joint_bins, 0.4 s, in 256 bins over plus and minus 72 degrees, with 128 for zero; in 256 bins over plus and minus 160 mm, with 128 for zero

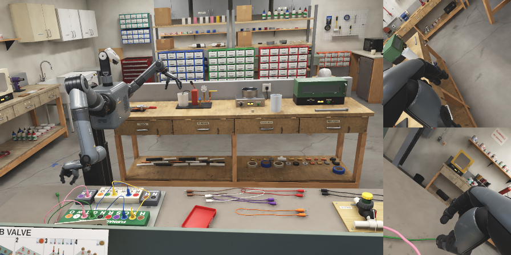R joints -9 133 -70 120 -76 68 -13, -16 -511 139, -37 -1 -93, -93 -3 37, 9, tips 16 28 123, 25 64 125, 6 44 75, -13 40 67. L joints -30 64 65 106 86 -92 -12, 332 636 359, 0 0 -100, -100 0 0, 96, tips 17 13 122, 29 -106 123, 6 -107 125, -18 -107 121. Torso joints 757. Base. Camera 806 -1758 868, -13 93 -33, 99 12 -5

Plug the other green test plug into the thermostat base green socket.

119 118 112 132 115 105 90 26 128 128 128 128 128 128 128 128 128 128 128 128 128 128 128 128 128 128 128 255 128 128 128 128 128 128 128 128 128 128 128 128 128 128 128 128
